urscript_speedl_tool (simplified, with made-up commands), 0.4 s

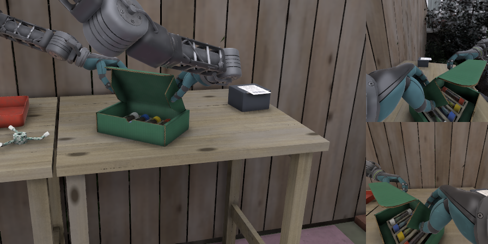R -17 325 1150, -63 76 16, -1 -21 98, 40, tips 14 19 124, 21 74 125, 4 74 125, -13 72 122. L -190 328 1233, 52 76 -39, -76 21 -62, 42, tips 15 -18 124, 21 -75 126, 4 -75 126, -12 -75 122. Base. Camera 458, 1 34 94, 100 -3 0

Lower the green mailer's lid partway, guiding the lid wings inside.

right: speedl(in_tool([-0.018, -0.043, 0.024, -0.15, -0.10, -0.18]), a=5)
right: rq_move(191)
right: set_thumb([0.000, -0.008, 0.002])
right: set_index([0.001, 0.005, 0.001])
right: set_middle([0.000, 0.000, 0.000])
right: set_ring([0.000, 0.000, 0.000])
left: speedl(in_tool([-0.014, 0.049, 0.023, 0.16, -0.10, 0.14]), a=5)
left: rq_move(181)
left: set_thumb([-0.001, -0.003, 0.001])
left: set_index([0.001, 0.001, -0.003])
left: set_middle([0.000, 0.000, 0.000])
left: set_ring([0.000, 0.000, 0.000])
set_base([0.000, 0.000, 0.000])
